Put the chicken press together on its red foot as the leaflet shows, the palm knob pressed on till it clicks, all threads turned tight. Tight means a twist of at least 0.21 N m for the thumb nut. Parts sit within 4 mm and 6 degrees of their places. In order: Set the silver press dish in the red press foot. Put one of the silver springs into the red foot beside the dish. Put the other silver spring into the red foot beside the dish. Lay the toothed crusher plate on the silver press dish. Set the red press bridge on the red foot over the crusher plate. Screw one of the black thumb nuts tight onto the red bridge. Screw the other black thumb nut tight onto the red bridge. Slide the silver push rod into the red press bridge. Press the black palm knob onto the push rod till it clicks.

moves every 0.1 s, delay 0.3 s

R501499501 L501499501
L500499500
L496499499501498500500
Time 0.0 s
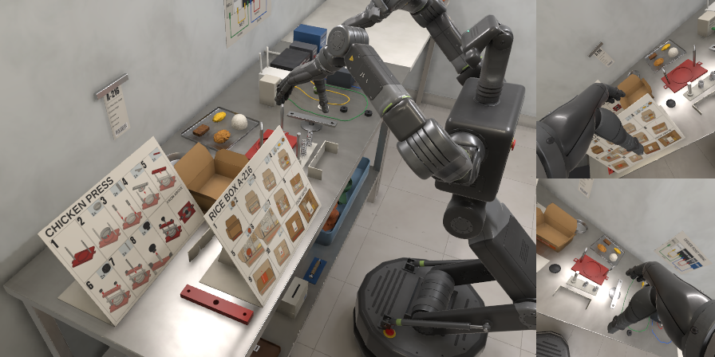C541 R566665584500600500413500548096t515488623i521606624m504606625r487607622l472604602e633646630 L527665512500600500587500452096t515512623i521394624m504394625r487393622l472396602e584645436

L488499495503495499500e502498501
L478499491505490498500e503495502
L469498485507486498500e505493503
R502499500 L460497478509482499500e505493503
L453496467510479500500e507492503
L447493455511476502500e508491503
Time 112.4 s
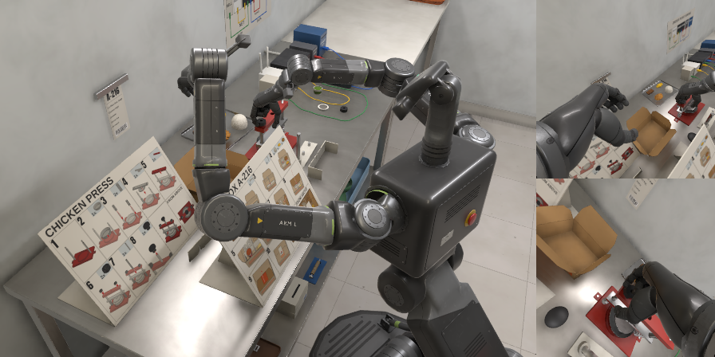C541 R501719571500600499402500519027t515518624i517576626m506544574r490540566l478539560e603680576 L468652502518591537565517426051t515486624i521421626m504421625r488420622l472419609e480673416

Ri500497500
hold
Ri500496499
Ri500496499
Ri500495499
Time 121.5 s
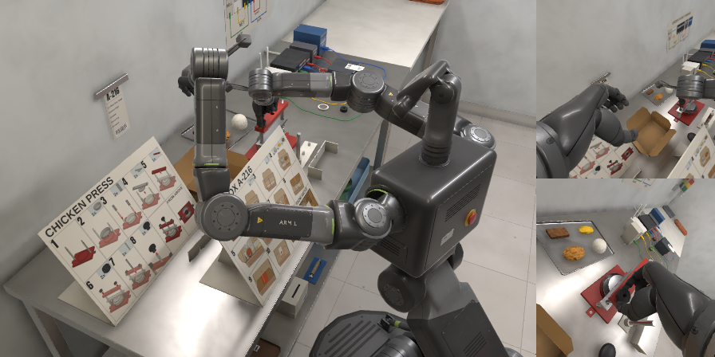C541 R498720575500600500513500599014t514526624i515566626m507545563r490542556l478542551e574676548 L468652503518591537565517426051t515486624i521421626m504421625r488420622l472419609e480672416

R503499500500453500500t501495500i501503499m500500502r500499501l500499501e538501546
R503499500500450500500t501493500i501508499m500499506r500497503
R502500500499451501500r500498506l500499504
R501499500499450501500t500497500i500504500m500500506l501497505
R502499500499450500500m500500506l501499506
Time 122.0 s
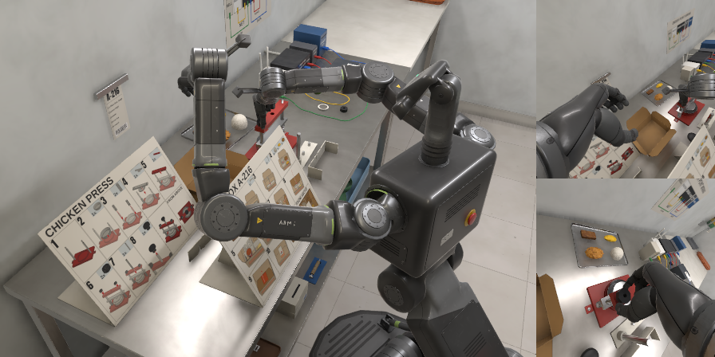C541 R497720574501600500469500595020t515522624i515570625m507545564r490542557l478541551e583675558 L468652502518591537565517426051t515486624i521421626m504421625r488420622l472419609e480672416

R502499500500453501500r500500502
R502499501500469501500r500500502l500501503
R501499501500486501500t500501500r500500502l500500502
Rr500500502
Rr500500502
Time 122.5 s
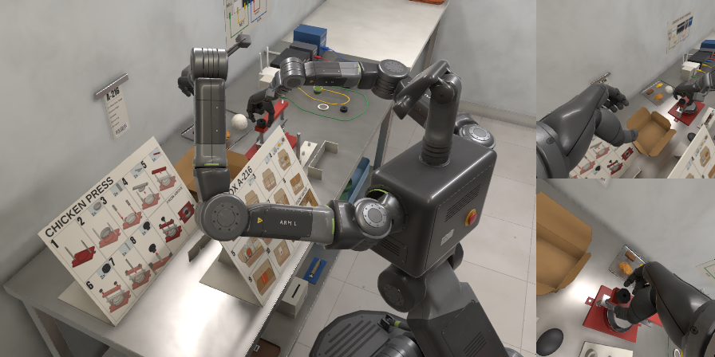C541 R498720574500600500409500542027t515518624i515576625m507544574r490540563l478540558e598681573 L468652503518591537565517426051t515486624i521421626m504421625r488420622l472419609e480672416

hold
hold
hold
R503500500
hold
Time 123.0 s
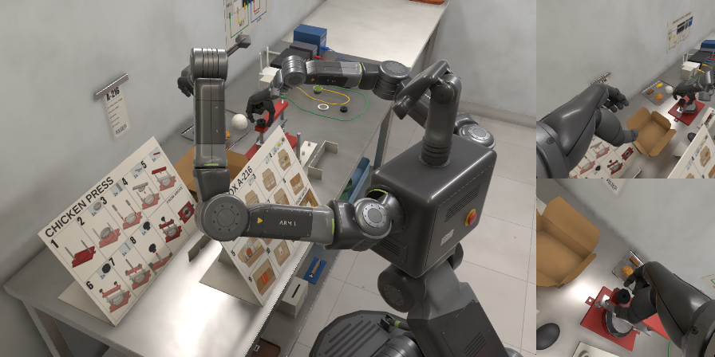C541 R497719574500600500408500540026t515518624i515576625m507544574r490540566l478539559e598681573 L468652502518591537565517426051t515486624i521421626m504421625r488420622l472419609e480673416

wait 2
Rt500502500i500498500
Rt500504500i500496500
Ri500496500
Rt500504500i500496500
Rt500503500i500496500
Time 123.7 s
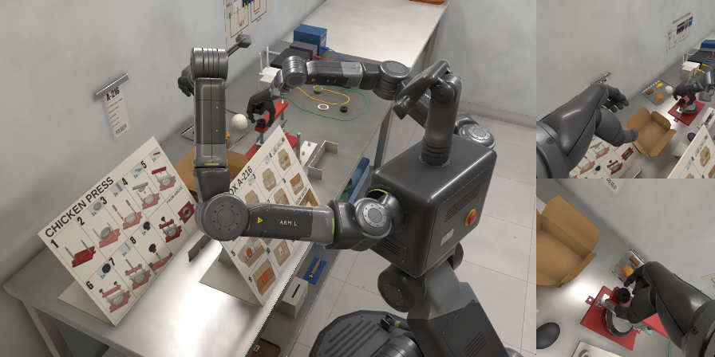C541 R498720575500600500408500540025t515519624i515575625m507544574r490540566l478539559e599681573 L468652502518591537565517426051t515486624i521421626m504421625r488420622l472419609e480672416

Rt500503500i500496500
Rt500503500i500496500
Rt500503500i500496500
Rt500499500i500498500
Rt501511497i501489497m500500499r500500499l501500499
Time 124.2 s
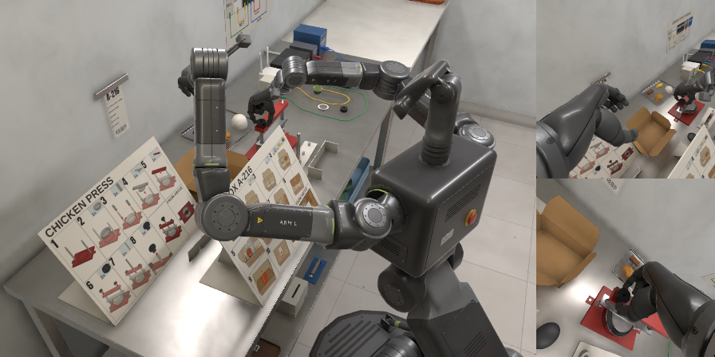C541 R498720575500600500408500540016t515525624i515568625m507544574r490540566l478539559e599681573 L468652502518591537565517426051t515486624i521421626m504421625r488420622l472419609e480672416

Rt502525492i503476491m500500497r500500497l501500497
Rt504534487i506468486
R502499500500502500500m500500497r500500497
R502498500500512500500t504533487i506469486m500500497r500500497l501500498
R502498500500523500500m500500497l501501498
R502499500500531500500m500500497r500500497l500500498
R502499500500533500500m500500497r500501497l500500498
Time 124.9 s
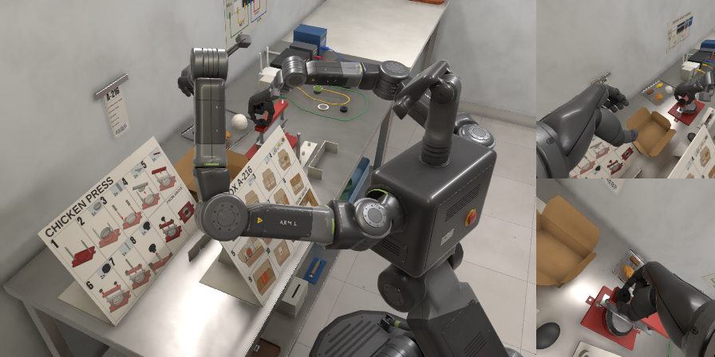C541 R498720575500600500409500541013t515527624i515566625m507544570r490540562l479539557e598681573 L468652502518591537565517426051t515486624i521421626m504421625r488420622l472419609e480672416

R501498500500533500500
R501498500500533500500m500500497r500501498l500501498
R501498500500533500500
R502498500500534500500
R502498500500533500500m500501498r500501499l500501499
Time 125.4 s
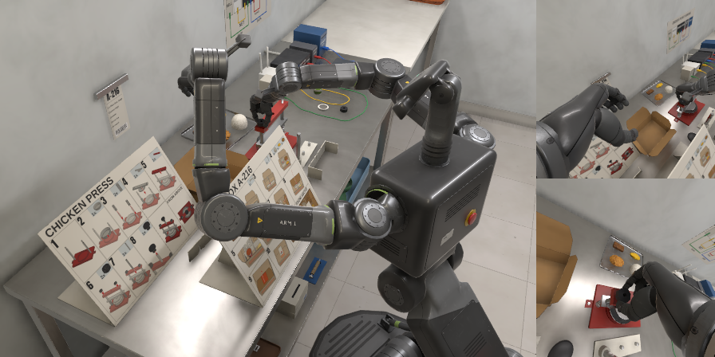C541 R498720575500600499435501576013t514527624i515566625m507544566r490540558l479540554e593677568 L468652502518591537565517426051t515486624i521421626m504421625r488420622l472419609e480672416

R502498500500533500500
R502498500500533500500
R503498500501532500500t509533487r499501499l500501499
R503498499501522499500
hold
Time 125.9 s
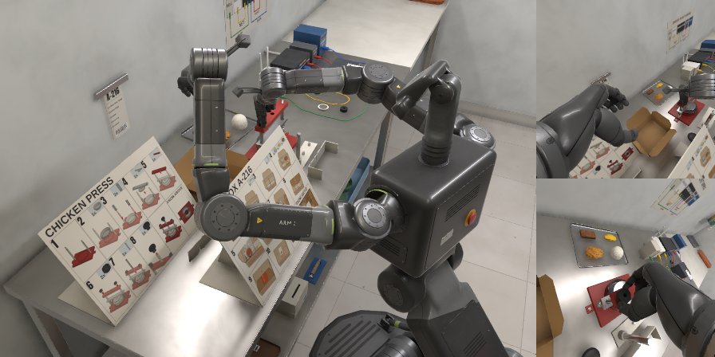C541 R497720575500600499483501599013t511527623i516566625m507545563r490542557l478541552e582676558 L468652502518591537565517426051t515486624i521421626m504421625r488420622l472419609e480672416

Rt513533487r500501500
hold
hold
Rt506518495i501483495
Rt499500500i500499500
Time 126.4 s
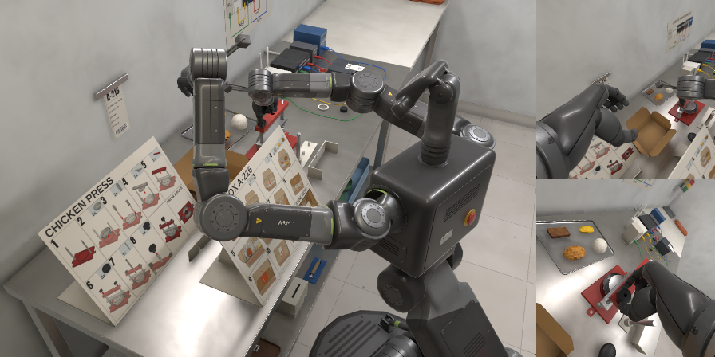C541 R497720575500600500513500599013t509527623i517566625m507545562r490542556l478542551e574677548 L468652503518591537565517426051t515486624i521421626m504421625r488420622l472419609e480672416

R503497500t499499500i500501500
Rt499499500i500501500r500499500
Rt500499500i500501500
Rt500498500i500502500
Rt503491500i500509500m500499504r500498502l500498503
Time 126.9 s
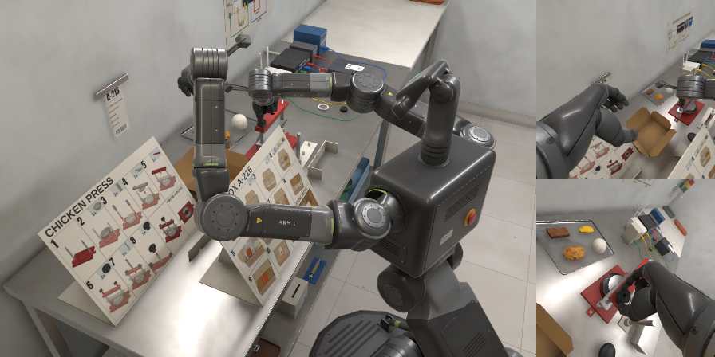C541 R498720575500600500513500599016t509525624i517568625m507545562r490543556l478542551e574677548 L468652502518591537565517426051t515486624i521421626m504421625r488420622l472419609e480672416

Rt504491500i499510500m500498507r500498506l500499503
R501500499t505494500i499506500m500498508r500499506l500499503
R500500498500500501500i499501500m499500506r500500504l501498504
Rm499501505r500500502
Rt501500501r500500502l501499503
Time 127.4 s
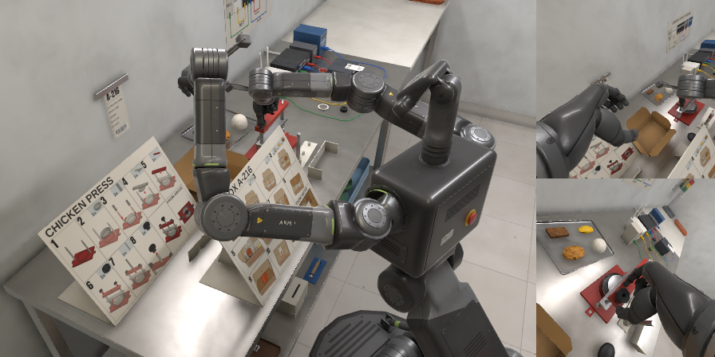C541 R498719575500600500513500599028t512517624i516577625m507543568r490540560l478541553e574677548 L468652502518591537565517426051t515486624i521421626m504421625r488420622l472419609e480672416

Rm500500502r500500502
Rr500500502l500500502
Rr500500502
R502493500t500498500i499503500l500500502
R502484500
R506477503i500502500
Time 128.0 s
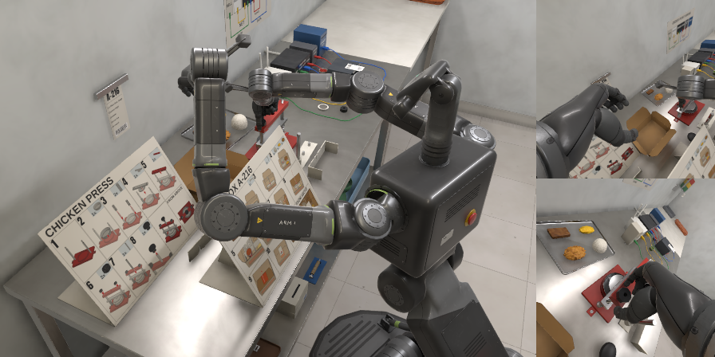C541 R497720574500600500513500599029t515516625i515577625m506544574r490540565l478539558e574677548 L468652502518591537565517426051t515486624i521421626m504421625r488420622l472419609e480672416

R514476509500501500500
R526481520
R538486531
R547492538
R551496541499501500500
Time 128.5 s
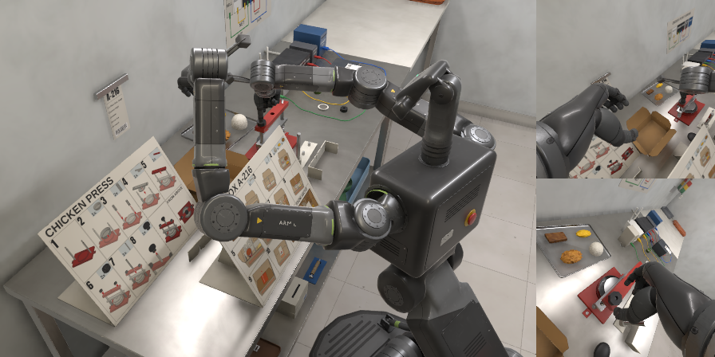C541 R500712576500600500514500599032t515514625i515579625m506544574r490540566l478539560e575674548 L468652502518591537565517426051t515486624i521421626m504421625r488420622l472419609e480672416

R551500541
R549502542500501499500
R548505542
R547507542500501500500
R547511543
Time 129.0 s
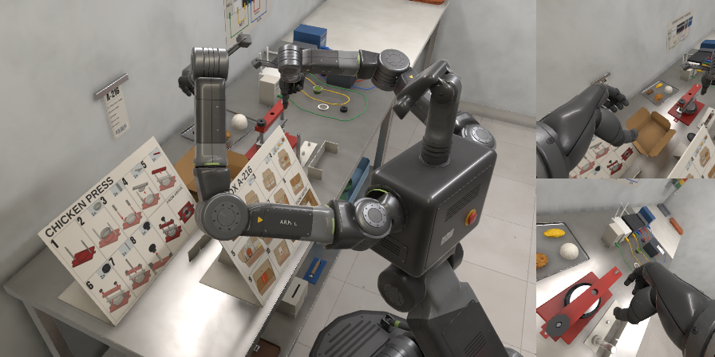C541 R521710594499600499515501599032t515514625i515579625m506544574r490540566l478539560e595670567 L469652503518591537565517426051t515486624i521421626m504421625r488420622l472419609e480672416

R546514544500501500500
R545516544
R543518543
R542521542500501500500
R540524542
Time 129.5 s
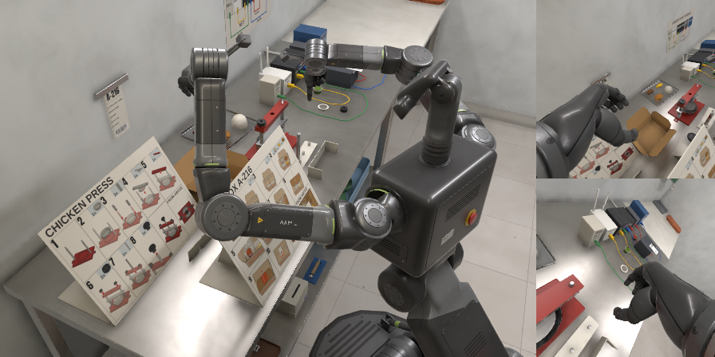C541 R543715615500600500516500599032t515514625i515579625m506544574r490540566l478539560e616672579 L469652503518591537565517426051t515486624i521421626m504421625r488420622l472419609e480673416

R539528542500501500500
R537530542500501500500
R536534541
R534537540
R532539537501501500500
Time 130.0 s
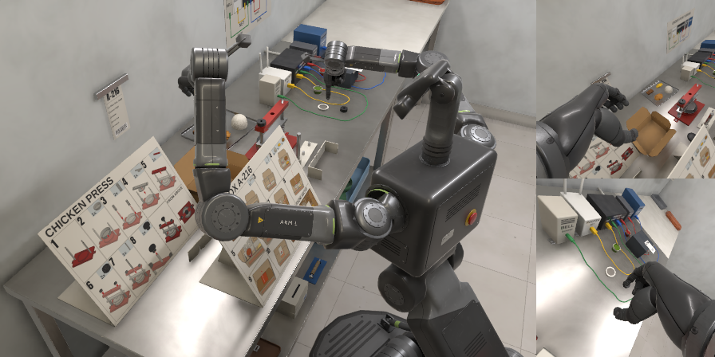C541 R561727635500600499517501599032t515514625i515579625m506544574r490540566l478539560e632679585 L468652503518591537565517426051t515486624i521421626m504421625r488420622l472419609e480673416

R530541535
R526538529
R521530522
R513518513
R506508505
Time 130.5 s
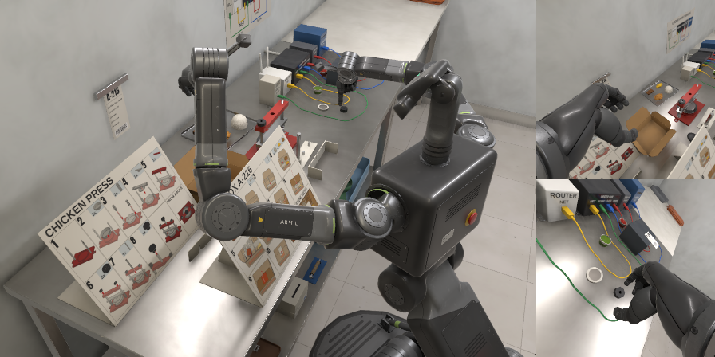C541 R576745653500600499518501598032t515514625i515579625m506544574r490540566l478539560e639688587 L469652503518591537565517426051t515486624i521421626m504421625r488420622l472419609e480673416

hold
hold
hold
hold
hold
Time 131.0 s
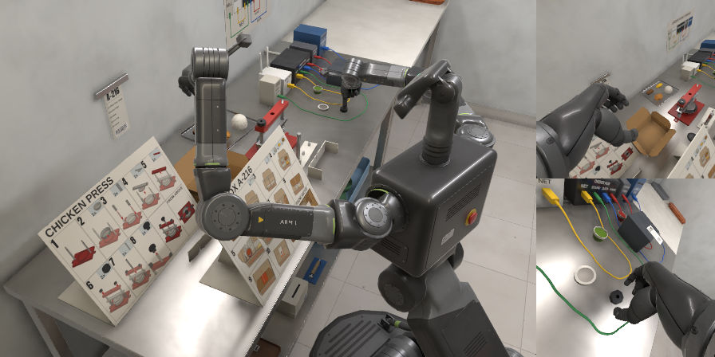C541 R581752658500600500518500598032t515514625i515579625m506544574r490540566l478539560e640693587 L469652503518591537565517426051t515486624i521421626m504421625r488420622l472419609e480673416

hold
R500498499
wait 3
R500506500t501503500i500497500
R500513501t501506500i500495500
R500516501t500506500i500495500
R501512500t500505500i500495500
R501506500t500504500i500495500
R502503499t500505500i500495500
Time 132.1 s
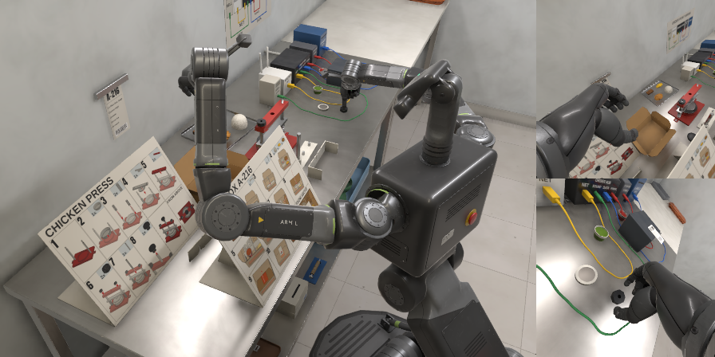C541 R580755658500600500518500598027t515518625i515576625m506543574r490540566l478539560e639695587 L469652503518591537565517426051t515486624i521421626m504421625r488420622l472419609e480673416

R501501500t500505500i500495500
R501501499t500505500i500495500
R501500500500501500500t500505500i500495500
Rt500501500i500499500
Rt500506498i500494498l501500499
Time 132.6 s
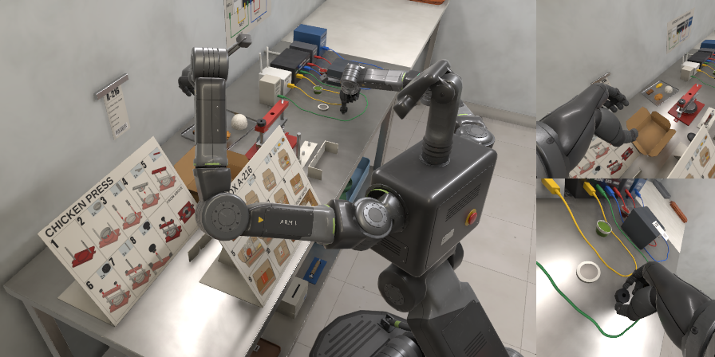C541 R580758659500600500518500598016t515525625i515569626m506543574r490540566l478539560e639696587 L469652503518591537565517426051t515486624i521421626m504421625r488420622l472419609e480673416

Rt501512497i501489497m500500497r500500497l501500497
Rt501515496i502485496
Rm500500497r500500497l501500497
Rt501515496m500500497r500500497l501500497
R500494499500499500500m500500497
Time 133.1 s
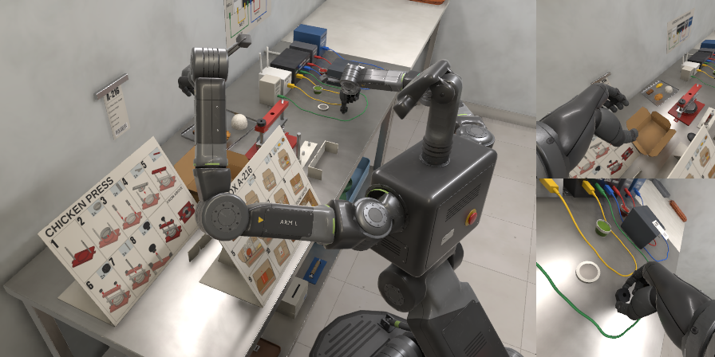C541 R580758659500600500519500598013t515527624i515567625m506543573r490540565l479539559e638696587 L469652503518591537565517426051t515486624i521421626m504421625r488420622l472419609e480673416

R500485499500497500500m500500497r500500497l500500498
R497470497500493500500m500500497r500500497l500500498
R492457493500487500500
R484447487500481500500m500500497r500501498l500501498
R477445483500478500500
